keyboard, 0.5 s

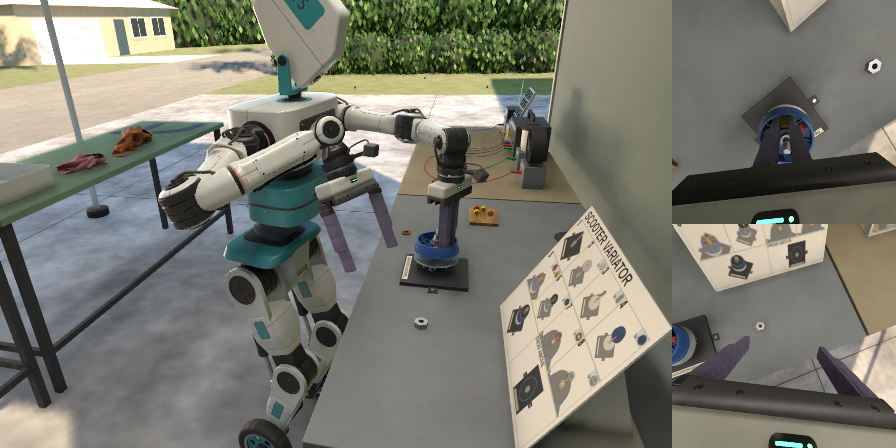R 56 435 848, 31 91 -28, -67 0 -74, 126. L 264 522 1067, 0 100 0, -70 0 -72, 16. Base. Camera 625, -1 40 92, 100 3 0

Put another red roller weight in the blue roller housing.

L> d10 r68 w16 k1 q4 l3 z12
